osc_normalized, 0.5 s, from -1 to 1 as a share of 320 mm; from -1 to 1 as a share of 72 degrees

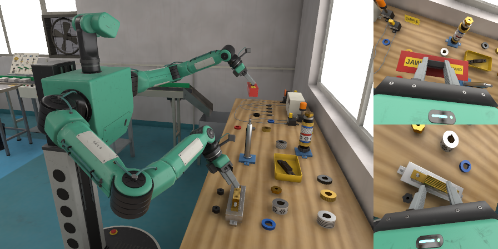R 637 -74 911, 56 -1 -83, 50 -79 34, 46. L 676 546 1166, 68 8 -73, 11 -99 0, 35. Base. Camera 694 -945 1467, -24 91 -35, 97 25 -1

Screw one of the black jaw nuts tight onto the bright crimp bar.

[-0.041, 0.042, 0.004, -0.333, 0.117, 0.607, 0.17, 0.000, 0.000, 0.000, 0.000, 0.000, 0.000, 0.54, 0.000, 0.000, 0.000]
